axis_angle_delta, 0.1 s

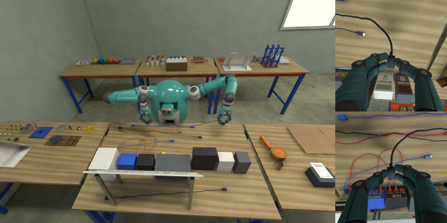R 311 -172 1070, 2 1 -100, 1 100 1, 12, tips 0 -14 144, 12 15 146, -12 15 146. L 311 454 1071, 6 -2 -100, -2 100 -2, 11, tips 0 14 144, 12 -14 146, -12 -14 146. Base. Camera 1276 101 1966, -78 -8 -63, -6 100 -4

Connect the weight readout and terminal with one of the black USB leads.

right position: 0.0 0.0 0.0; gripper: 0.0; thumb: 0.0 2.3 -1.2; index: 0.0 -2.1 -1.0; middle: 0.0 -2.0 -0.9
left position: 0.0 0.0 0.0; gripper: 0.0; thumb: 0.0 -3.0 -1.7; index: 0.0 2.7 -1.4; middle: 0.0 2.6 -1.3
base: 0.1 2.9 -0.1
